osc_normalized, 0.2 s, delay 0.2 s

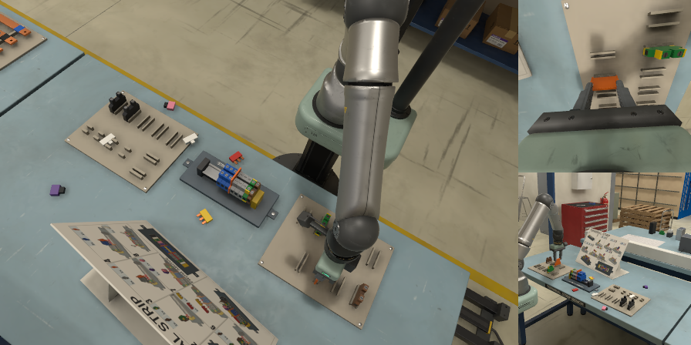R 506 172 64, 0 5 -100, -100 0 0, 43. Base. Camera 816 75 840, -48 -17 -86, -51 85 12

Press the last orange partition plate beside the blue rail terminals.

[-0.013, -0.063, 0.113, 0.000, 0.000, 0.000, 0.41, 0.000, 0.000, 0.000]
